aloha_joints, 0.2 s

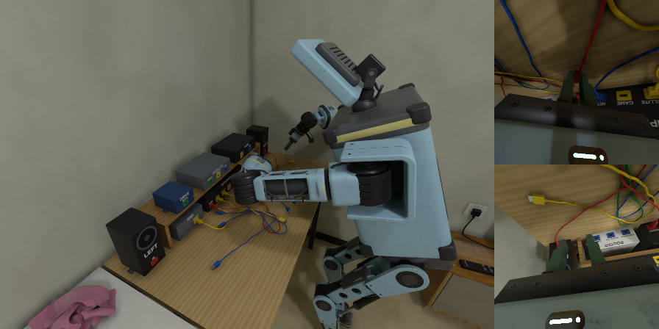R joints 56 84 -43 127 57 -62 48, 462 -401 141, 51 0 -86, 0 100 0, 35. L joints 100 10 -102 87 53 -53 46, 532 -78 33, 36 -35 -87, 69 72 0, 12. Torso joints 421. Base. Camera 105 805 706, 41 -78 -48, -89 -46 -1
[1.737, 0.172, -1.772, 1.514, 0.920, -0.920, 0.810, 0.11, 0.985, 1.460, -0.745, 2.215, 0.992, -1.088, 0.834, 0.32, 0.421, 0.000, 0.000, 0.000]

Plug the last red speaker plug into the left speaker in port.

[1.788, 0.283, -1.766, 1.639, 0.941, -0.949, 0.841, 0.00, 0.986, 1.461, -0.745, 2.216, 0.993, -1.089, 0.834, 0.32, 0.420, 0.000, 0.000, 0.000]
